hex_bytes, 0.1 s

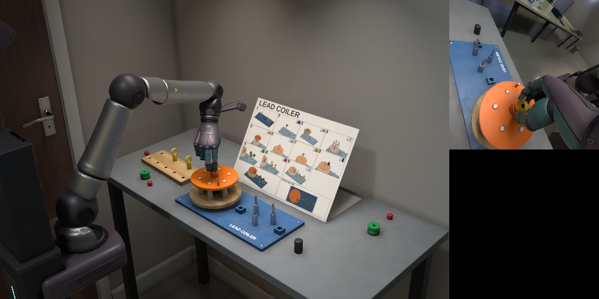R -72 796 1518, 0 100 0, -14 0 -99, 23, tips 16 28 124, 24 66 125, 6 65 125, -10 43 56, -22 42 51. Base. Camera 1733, -2 44 90, 100 5 0

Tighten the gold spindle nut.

80880B8017FE7FE582B898007E580080181F80080881D801800800800800800800800800800
